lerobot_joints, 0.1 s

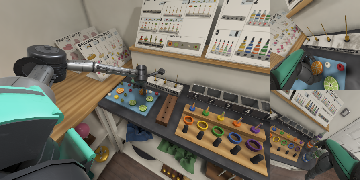R joints 71 56 -41 132 61 -103 58, 442 -176 281, 0 0 -100, 100 0 0, 96, tips 15 -12 123, 21 106 124, 4 106 125, -13 107 122, -28 104 102. L joints 98 67 -114 100 45 -66 105, 540 401 36, 6 -4 -100, -60 -80 0, 29, tips 15 -16 124, 15 -77 125, 6 -44 68, -10 -41 61, -22 -40 55. Torso joints 237. Base. Head 41 35. Camera 125 58 516, 53 53 -66, 65 -76 -9
{"right_j1.pos": 71.3, "right_j2.pos": 56.1, "right_j3.pos": -41.4, "right_j4.pos": 132.1, "right_j5.pos": 61.0, "right_j6.pos": -102.8, "right_j7.pos": 58.3, "right_grip.pos": 100, "right_thumb_x.pos": 14.9, "right_thumb_y.pos": -12.0, "right_thumb_z.pos": 123.1, "right_index_x.pos": 21.1, "right_index_y.pos": 105.6, "right_index_z.pos": 124.2, "right_middle_x.pos": 3.9, "right_middle_y.pos": 106.3, "right_middle_z.pos": 125.3, "right_ring_x.pos": -12.6, "right_ring_y.pos": 106.7, "right_ring_z.pos": 121.6, "right_little_x.pos": -28.2, "right_little_y.pos": 104.4, "right_little_z.pos": 102.2, "left_j1.pos": 98.0, "left_j2.pos": 66.7, "left_j3.pos": -114.3, "left_j4.pos": 99.9, "left_j5.pos": 45.0, "left_j6.pos": -66.4, "left_j7.pos": 105.4, "left_grip.pos": 30, "left_thumb_x.pos": 15.0, "left_thumb_y.pos": -16.4, "left_thumb_z.pos": 124.1, "left_index_x.pos": 15.4, "left_index_y.pos": -77.4, "left_index_z.pos": 125.0, "left_middle_x.pos": 6.4, "left_middle_y.pos": -43.6, "left_middle_z.pos": 68.3, "left_ring_x.pos": -9.7, "left_ring_y.pos": -41.2, "left_ring_z.pos": 60.6, "left_little_x.pos": -21.6, "left_little_y.pos": -40.2, "left_little_z.pos": 55.3, "t1.pos": 236.5, "forward.pos": 0.0, "left.pos": 0.0, "turn_left.pos": 0.0, "pan.pos": 40.8, "tilt.pos": 35.4}

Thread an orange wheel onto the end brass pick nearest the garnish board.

{"right_j1.pos": 71.3, "right_j2.pos": 56.1, "right_j3.pos": -41.4, "right_j4.pos": 132.1, "right_j5.pos": 61.0, "right_j6.pos": -102.8, "right_j7.pos": 58.3, "right_grip.pos": 100, "right_thumb_x.pos": 14.9, "right_thumb_y.pos": -12.0, "right_thumb_z.pos": 123.1, "right_index_x.pos": 21.1, "right_index_y.pos": 105.6, "right_index_z.pos": 124.2, "right_middle_x.pos": 3.9, "right_middle_y.pos": 106.3, "right_middle_z.pos": 125.3, "right_ring_x.pos": -12.6, "right_ring_y.pos": 106.7, "right_ring_z.pos": 121.6, "right_little_x.pos": -28.2, "right_little_y.pos": 104.3, "right_little_z.pos": 102.2, "left_j1.pos": 100.9, "left_j2.pos": 68.7, "left_j3.pos": -111.8, "left_j4.pos": 100.5, "left_j5.pos": 48.1, "left_j6.pos": -69.2, "left_j7.pos": 100.6, "left_grip.pos": 15, "left_thumb_x.pos": 15.3, "left_thumb_y.pos": -19.7, "left_thumb_z.pos": 124.1, "left_index_x.pos": 15.8, "left_index_y.pos": -73.2, "left_index_z.pos": 124.6, "left_middle_x.pos": 6.4, "left_middle_y.pos": -43.6, "left_middle_z.pos": 68.1, "left_ring_x.pos": -9.8, "left_ring_y.pos": -41.3, "left_ring_z.pos": 60.3, "left_little_x.pos": -21.4, "left_little_y.pos": -40.2, "left_little_z.pos": 55.4, "t1.pos": 236.6, "forward.pos": 0.0, "left.pos": 0.1, "turn_left.pos": 0.0, "pan.pos": 40.8, "tilt.pos": 35.4}
